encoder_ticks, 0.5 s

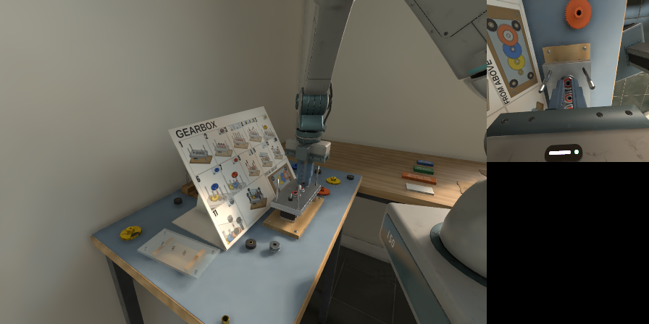R joints 21 34 -32 126 37 29 28, 325 -297 935, 1 0 -100, -94 35 -1, 12. Torso joints 599. Base. Camera 345 320 1231, 24 -90 -37, -97 -25 -1
2292,2430,1687,3484,2471,2381,2367,12,599,0,0,2048

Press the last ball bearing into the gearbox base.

2256,2405,1652,3478,2436,2416,2405,12,598,0,0,2048
